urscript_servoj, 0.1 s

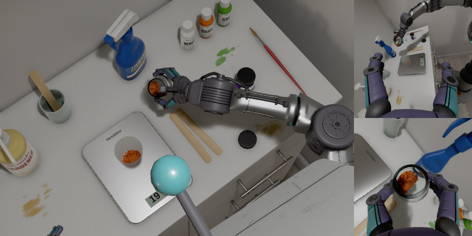R joints 93 43 89 85 -109 -43 80, 520 -148 138, 73 31 -61, 66 -57 49, 42, tips 0 -29 96, 8 23 97, -8 25 97. L joints 149 76 61 107 -23 -62 17, 292 170 318, 23 -89 -39, -90 -4 -43, 83, tips 0 50 96, 8 -49 97, -8 -49 97. Torso joints 304. Camera 99 83 1211, 30 -19 -94, -60 -80 -2
servoj([1.6300, 0.7519, 1.5519, 1.4788, -1.9098, -0.7467, 1.3920]) # right
rq_move(126) # right
set_thumb([0.000, -0.029, 0.096]) # right
set_index([0.008, 0.023, 0.097]) # right
set_middle([-0.008, 0.025, 0.097]) # right
servoj([2.6018, 1.3208, 1.0671, 1.8760, -0.3948, -1.0865, 0.2931]) # left
rq_move(0) # left
set_thumb([0.000, 0.050, 0.096]) # left
set_index([0.008, -0.049, 0.097]) # left
set_middle([-0.008, -0.049, 0.097]) # left
set_torso([0.304])

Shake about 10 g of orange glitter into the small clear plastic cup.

servoj([1.6293, 0.7687, 1.5496, 1.5012, -2.0688, -0.8181, 1.7274]) # right
rq_move(172) # right
set_thumb([0.000, -0.013, 0.094]) # right
set_index([0.008, 0.012, 0.095]) # right
set_middle([-0.008, 0.012, 0.095]) # right
servoj([2.6011, 1.3223, 1.0663, 1.8780, -0.3959, -1.0853, 0.2922]) # left
